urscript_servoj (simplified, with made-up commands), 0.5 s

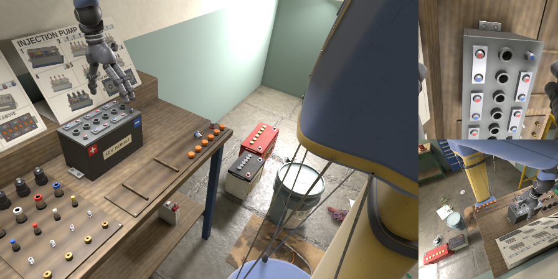R joints 94 14 -114 77 -72 18 -21, 827 -9 1036, -18 1 -98, -98 9 18, 152, tips 0 -89 177, 15 88 178, -15 88 178. Torso joints 914. Base. Camera 167 704 1565, 28 -74 -61, -91 -41 9
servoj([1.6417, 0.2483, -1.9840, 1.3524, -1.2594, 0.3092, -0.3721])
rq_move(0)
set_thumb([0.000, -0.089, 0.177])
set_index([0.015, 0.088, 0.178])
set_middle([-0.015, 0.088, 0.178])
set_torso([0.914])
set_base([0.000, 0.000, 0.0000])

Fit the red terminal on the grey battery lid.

servoj([1.7247, 0.4159, -2.0810, 1.7274, -1.1937, 0.1757, -0.6869])
rq_move(62)
set_thumb([0.000, -0.073, 0.177])
set_index([0.015, 0.065, 0.178])
set_middle([-0.015, 0.065, 0.178])
set_base([0.000, 0.000, 0.0005])
